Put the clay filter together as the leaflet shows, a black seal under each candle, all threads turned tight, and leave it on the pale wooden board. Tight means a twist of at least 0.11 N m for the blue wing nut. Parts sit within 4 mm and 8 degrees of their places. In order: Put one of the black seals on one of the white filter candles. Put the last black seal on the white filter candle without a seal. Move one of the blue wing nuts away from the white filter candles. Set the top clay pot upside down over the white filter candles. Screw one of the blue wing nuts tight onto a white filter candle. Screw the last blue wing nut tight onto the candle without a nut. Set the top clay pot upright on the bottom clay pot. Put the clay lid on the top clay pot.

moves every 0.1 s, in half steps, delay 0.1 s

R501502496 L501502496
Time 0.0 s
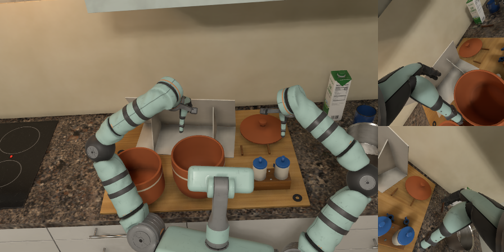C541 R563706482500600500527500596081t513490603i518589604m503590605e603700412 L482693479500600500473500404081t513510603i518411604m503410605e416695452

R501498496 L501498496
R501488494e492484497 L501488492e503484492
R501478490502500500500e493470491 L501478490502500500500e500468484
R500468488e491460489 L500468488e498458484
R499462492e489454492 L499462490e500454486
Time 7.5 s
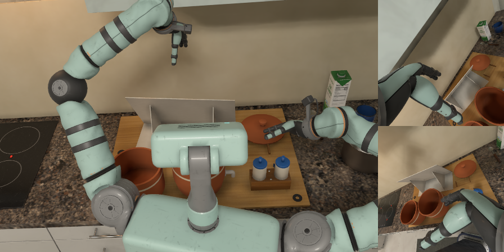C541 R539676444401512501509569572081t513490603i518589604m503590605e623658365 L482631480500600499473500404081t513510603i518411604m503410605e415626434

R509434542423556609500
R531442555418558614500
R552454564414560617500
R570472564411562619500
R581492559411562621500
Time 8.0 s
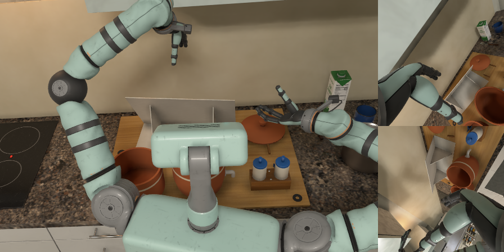C541 R548658462451449571443580518081t513490603i518589604m503590605e624660365 L482631480500600499473500404081t513510603i518411604m503410605e415626434

R586512550413564623500
R584532534417564622500
R575548514421564619500
R563560498426564613500
R547564482432564604500
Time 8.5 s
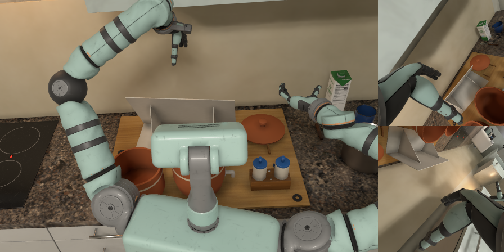C541 R573667473534520592406496535081t513490603i518589604m503590605e624661366 L482631480500600499473500404081t513510603i518411604m503410605e415626434

R533564468437562594500
R518560458440560585500
R508554453446558573500e499498510
R500546452452552560500e501502510
R496538453457546551500e499500510
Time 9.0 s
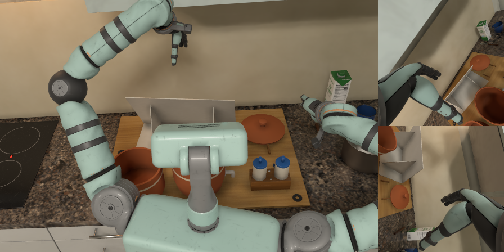C541 R579685461526588539461473588081t513490603i518589604m503590605e623660367 L482631479500600499473500404081t513510603i518411604m503410605e415626434

R496530455462542539500e499498508
R495524459468534530500e497496508
R494516467475526523500e497496506
R495510475481520518500e499500506
R496506481488514511500
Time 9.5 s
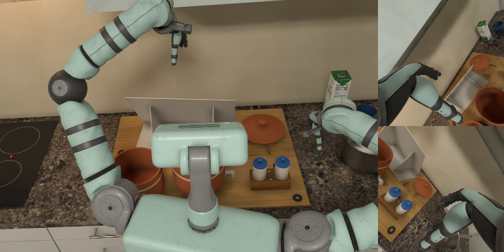C541 R577692449501600503500497600081t513490603i518589604m503590605e623660367 L482631480500600499473499404081t513510603i518411604m503410605e416626434

R497504490494506503500
R499504496498502502500
hold
hold
hold
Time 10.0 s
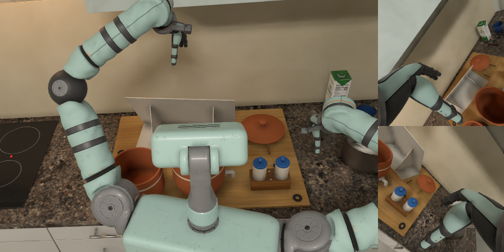C541 R577693448499600500503500600081t513490603i518589604m503590605e623660367 L482631480500600499473499404081t513510603i518411604m503410605e415626434

Ri499500500m500496500
Ri498500500m500476497
Ri496500500m501455480
Ri496500500m501454466
Rm501472462
Rm501489475
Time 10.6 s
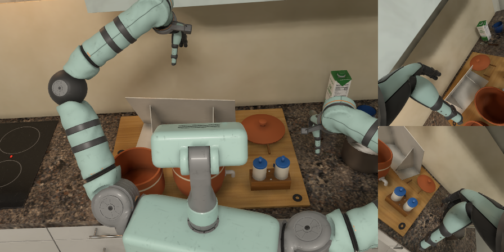C541 R577693448499600500503500600061t513490603i513588604m505538569e623660367 L482631480500600499473500404081t513510603i518411604m503410605e415626434

hold
Rm500499496
R500502498t500502501i500498501
R502512502500502500500t500507501i500493499m500500499 L497512496
R505526511500506500500t500510498i500488494 L494526497502502500500
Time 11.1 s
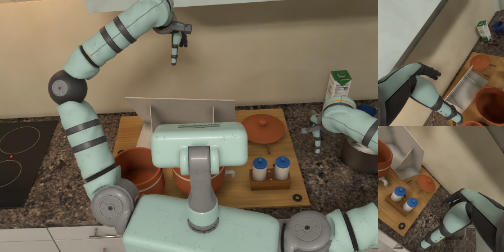C541 R577694449499600500504500600057t513491604i513585605m505536563e623660368 L482632479500600500473500404081t513510603i518411604m503410605e415626434

R507548523500512500500t500512494i500488490 L488550500500506500500
R508570533500518500500i500489488 L484572502500508500500
R507586535500522498500i499497494 L479584503500510500500
R506592533500526498500t497498492i500497495 L475590503500510500500
R505596525500528500500i500498498 L476590501500510500500
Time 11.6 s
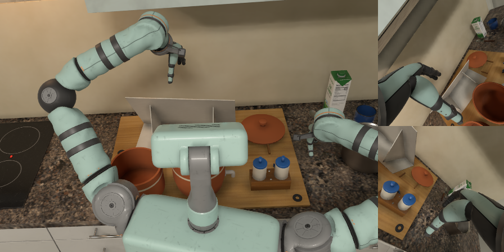C541 R579716458499600499524501597033t514508601i513569592m505536562e624666378 L476654481500600501465501406081t513510603i518411604m503410605e403636436

R504598519500528500500t498499487 L478588499498510500500
R501600510502530498500t499501493 L478584497498510500500
R500602502502532498500t500504495 L480582495500510500500
R499602496500532498500t500503499i500498500 L480578495500510500500
R497600492500530498500t500504501i501495499m500500499 L480572495500510500500
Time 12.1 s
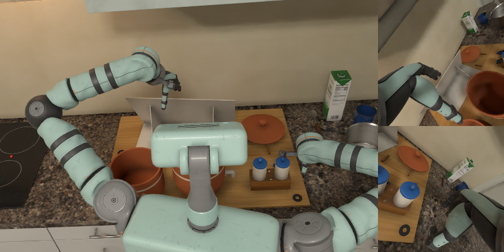C541 R579743460500600499551501586029t513510592i513567591m505536562e622679391 L470677481500600500456500410081t513510603i518411604m503410605e391648436

R495600489502530500500t500501500i500499500m500501500 L482566496500510500500
R495598489502530500500t500501499i500502500m500501500e478550541 L482564496500508500500
R495584491500524498500t500500498m500500501 L486554496500506500500
R495566493500518498500 L488542496
R497544496502514500500 L492528497500502502500
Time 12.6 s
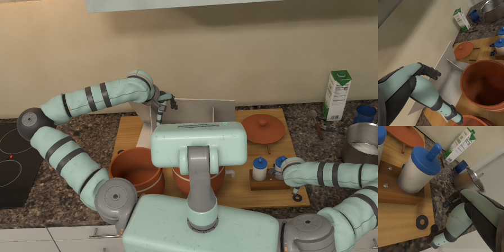C541 R577764459501600499569500573029t513511591i513568591m505537563e617693401 L466691481500600501451501413081t513510603i518411604m503410605e385655434

R498526498502508500500 L497518496
R501514496
hold
hold
hold
L500502498
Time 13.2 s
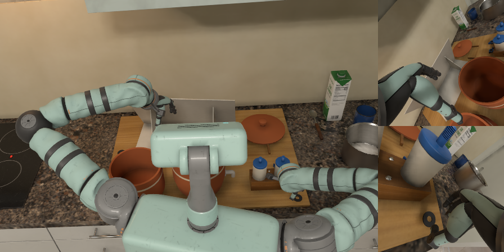C541 R577768459500600500571500570029t513511590i513568591m505537563e616695402 L465693480500600500450500413081t513510603i518411604m503410605e384655433

hold
R502508500
R502516500
R502524498500502502500
R502530498
R502530500
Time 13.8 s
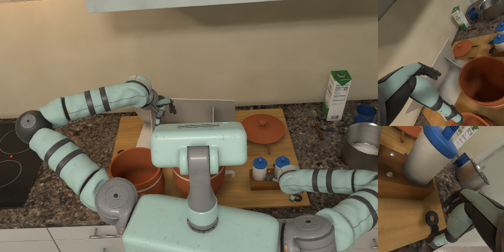C541 R577772459500600500572500570029t513511590i513568591m505537563e615698402 L465693480500600500450500413081t513510603i518411604m503410605e384655433

R502526498
R501522496
R501514496
R500506498
hold
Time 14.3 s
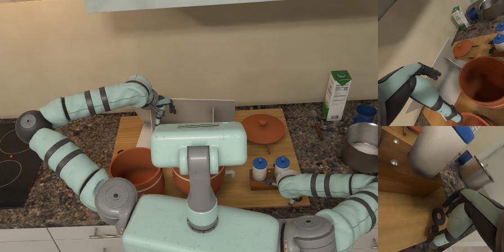C541 R577776459500600500572500570029t513511590i513568591m505537563e614701403 L465693480500600500450500413081t513510603i518411604m503410605e384655433

R502506498
Ri500499501
Rt500502500i500498501
Rt501505500i501495501
hold
Rt501504500i501495500
Ri500495500
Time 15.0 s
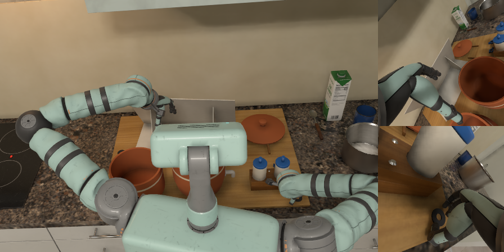C541 R578777460500600500572500569023t514516590i513565591m505537563e614701403 L466693481500600500450500413081t513510603i518411604m503410605e384655433

Rt500502500
hold
Ri500495501
Rt500502500
hold
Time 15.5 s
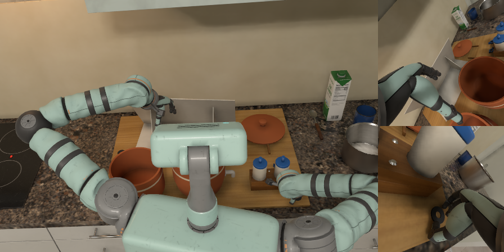C541 R577776460500600500572500570019t513518590i513563592m505537563e614701403 L465693480500600500450500413081t513510603i518411604m503410605e384655433

Rt501503500i501495500
hold
Rt501502500i501495500
Rt500498500i500499500
Rt499500499i500497499m500500498
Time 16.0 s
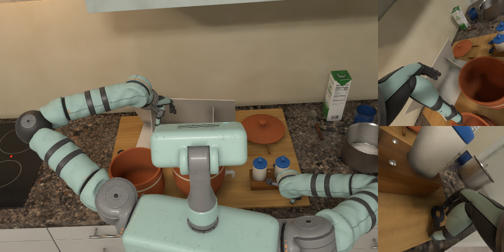C541 R577776460500600500572500570017t514520590i514561591m505537563e614701403 L465693480500600500450500413081t513510603i518411604m503410605e384655433

Rt499501499i500496499m500500497
Rt500503499
R499500496m500500497
R499496496m500500497
R501490496
R502486498t500501500i500498500m500500497
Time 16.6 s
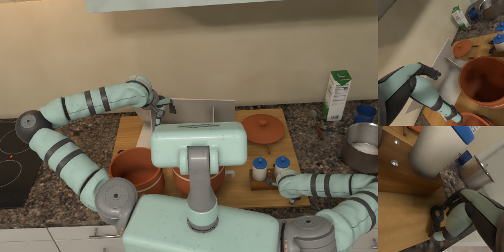C541 R577775459500600500572500570016t514520590i514560591m505537558e615701402 L465693480500600500450500413081t513510603i518411604m503410605e384655433

R502480498
R502478498t500502500m500500499
R500480498
R500486498
R502494498
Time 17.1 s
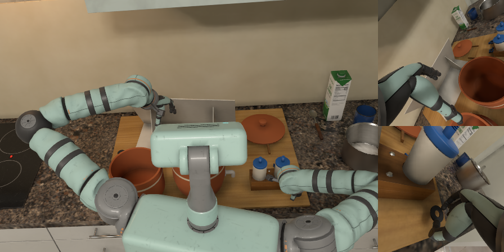C541 R577770460500600500572500570016t514520591i514560591m505537556e615697402 L465693480500600500450500413081t513510603i518411604m503410605e384655433

hold
hold
hold
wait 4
R501488496
R501470494500498500500e504470499
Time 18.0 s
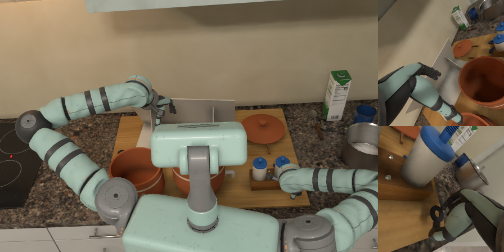C541 R577768459500600500572500570016t514520591i514560591m505537556e616696402 L465693481500600500450500413081t513510603i518411604m503410605e384655433

R501444494500496498500e506452497
R497418494500496498500
R488406496500494500500
R479404503500492498500
R468408514500490498500t501503499i501497499m500500501
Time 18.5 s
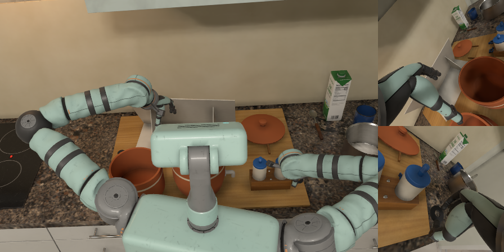C541 R573743460501600501567499574016t514520591i514560591m505537556e617682400 L465693480500600500450500413081t513510603i518411604m503410605e384655433

R454416524500490498500
R441434534501488496500m500501500
R429452545503486496500t500502499i500497499
R423476550503484496500
R423498548503482496500m500499500
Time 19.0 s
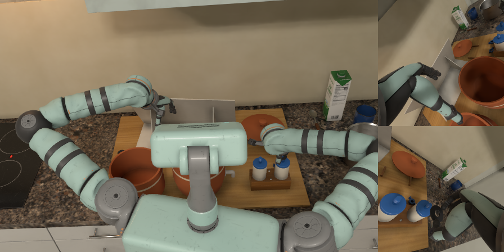C541 R555730472505600502557496582016t514520590i514559591m505538556e605673413 L465693481500600500450500413081t513510603i518411604m503410605e384655433

R439524534502486498500m500499501
R459542521502490500500t500503500
R479538509504494501500i500496499m500500499
R490526501t500504499
Rt500503499i500497499
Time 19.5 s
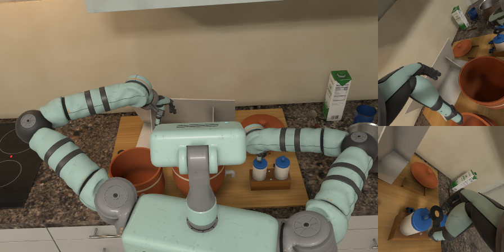C541 R546737477506600503551494586016t514519591i514559592m505537556e597679421 L466693480499600500450500413081t513510603i518411604m503410605e384655433

hold
Rm500500501
hold
R502504498
R502506498498498502500
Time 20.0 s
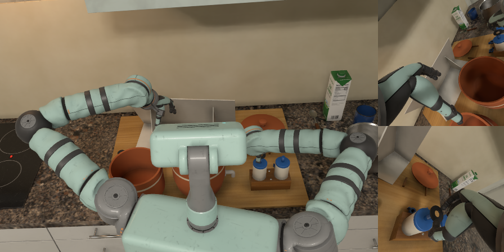C541 R546738477505600503551494586016t514520591i514559592m505537557e597680421 L465693480500600500450500413081t513510603i518411604m503410605e384655433

R502510498
R502518498
R500524498498500500500
R500526498
R502528498
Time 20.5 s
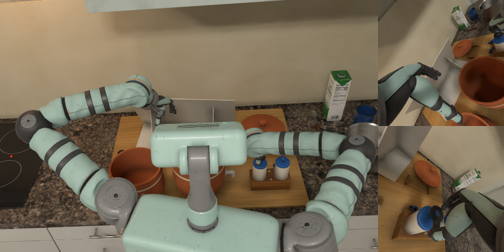C541 R546743477505600501550496586016t514520591i514559592m505537557e597683422 L465693480500600500450500413081t513510603i518411604m503410605e384655433

R502526498
R501518496
R501510496
hold
hold
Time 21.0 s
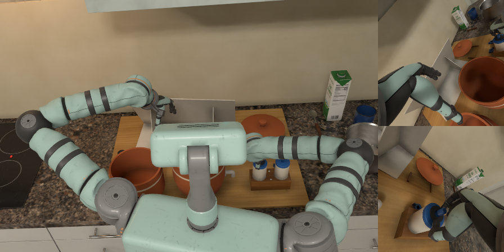C541 R546746477505600502550496586016t514519591i514559592m505537557e597686422 L465693480500600500450500413081t513510603i518411604m503410605e384655433

hold
Rt500501500i500499500
Rt500501500i500499500
Rt500499500i500501500
Rt500498500i500502500
Rt500497500i500503500
Rt499494500i499506500m500500502
Rm500500504
Rm500500504
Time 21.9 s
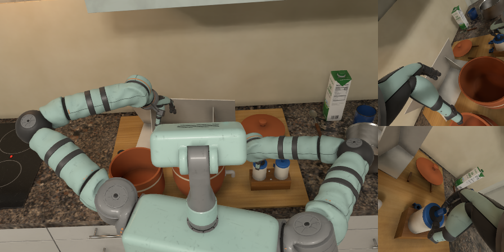C541 R546746477505600502550496586022t514515591i513564592m505537558e597686422 L465693480500600500450500413081t513510603i518411604m503410605e384655433

Rm500500503
Rm500500502
hold
hold
R503496496
R503486496
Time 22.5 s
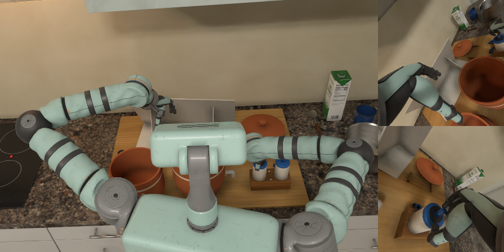C541 R546746477505600502550496586026t513513591i513566592m505537562e597685422 L465693480500600500450500413081t513510603i518411604m503410605e384655433

R502474498
R500458498
R501456496
R503468496
R503482496
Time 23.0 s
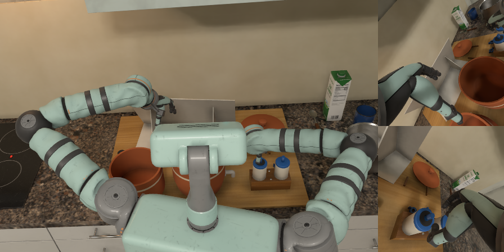C541 R546735477505600502550496586026t513513591i513566592m505537562e597679421 L465693480500600500450500413081t513510603i518411604m503410605e384655433

R500492498
hold
hold
hold
R509492491500498500500
R519476482500492502500
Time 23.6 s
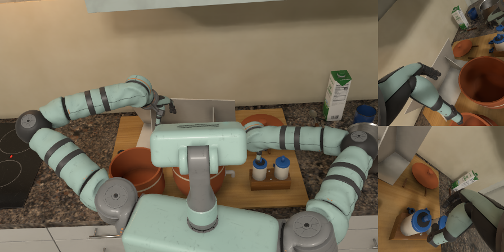C541 R546735477505600502550496586026t513513591i513566592m505537562e598678420 L465693481500600500450500413081t513510603i518411604m503410605e384655433

R532456472500486502500
R545440464500480502500
R552430459499478504500
R555426455497476504500
R557426455498474502500
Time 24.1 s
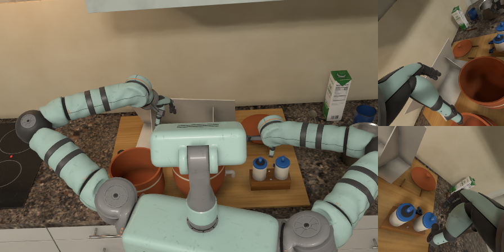C541 R557719468502600502535497594026t513513591i513566592m505537562e613670403 L466693480500600500450500413081t513510603i518411604m503410605e384655433

R557428455498474502500
R557430451498474502500
R556432447498474502500
R552440446498476502500
R543454449498482502500
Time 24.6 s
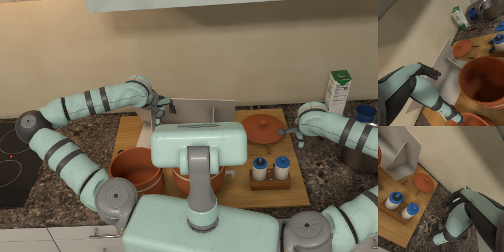C541 R573698454500600501508499600026t513513591i513566592m505537562e623664377 L465693480500600500450500413081t513510603i518411604m503410605e384655433

R527472463498488502500
R513486480
R505496491
hold
hold
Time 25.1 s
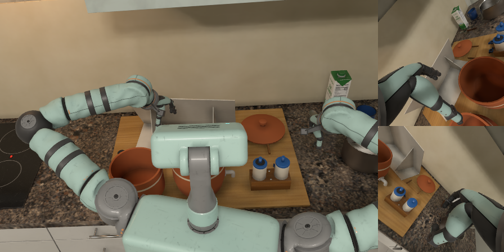C541 R577693449500600500503500600026t513513591i513566592m505537562e624663369 L466693480500600500450500413081t513510603i518411604m503410605e384655433

hold
B501500501
B506497510
R502502498 B516493527
B526490543
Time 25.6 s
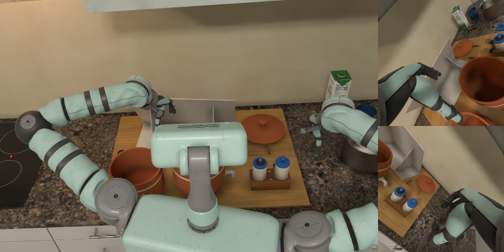C541 R574692453500600501499499600026t513513591i513566592m505537562e626663377 L462693481500600501454501411081t513510603i518411604m503410605e384655432

B533488554
B536486559
B536487557
B530489547
B520492532
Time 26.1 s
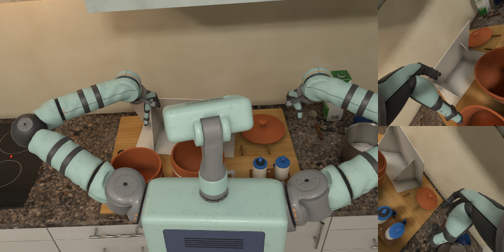C541 R568695488499600499480501598026t513513591i513566592m505537562e633662416 L452695493499600499471499404081t513510603i518411604m503410605e383655423

R488484466504498499500 B509496515
hold
hold
hold
hold
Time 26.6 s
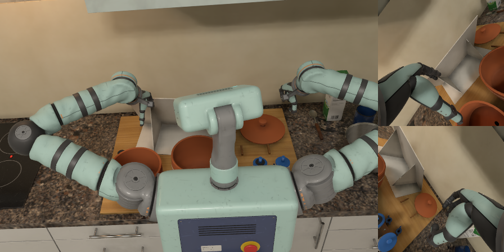C541 R563692488501600501475499597026t513513591i513566592m505537562e633661421 L448693488500600501475501403081t513510603i518411604m503410605e382655418

hold
hold
hold
hold
hold
